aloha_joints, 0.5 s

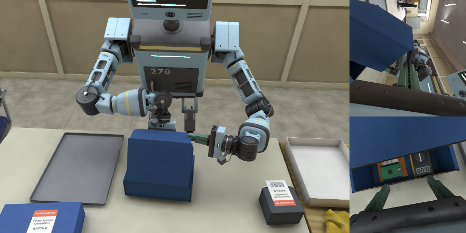R joints 95 17 -84 112 43 -99 93, 472 -19 93, 44 -2 -90, -6 -100 0, 90. L joints 74 30 -38 76 133 -83 -1, 526 102 218, -28 -96 -4, -23 2 97, 2. Torso joints 401. Base. Camera 1314 71 934, -78 -3 -62, -5 100 1
[1.285, 0.528, -0.662, 1.323, 2.328, -1.451, -0.022, 0.02, 1.652, 0.298, -1.462, 1.961, 0.755, -1.733, 1.616, 0.82, 0.401, 0.000, 0.000, 0.000]

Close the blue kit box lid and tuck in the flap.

[1.248, 0.507, -0.597, 1.343, 2.182, -1.452, -0.442, 0.00, 1.641, 0.300, -1.453, 1.935, 0.784, -1.714, 1.597, 0.82, 0.400, 0.000, 0.000, 0.000]
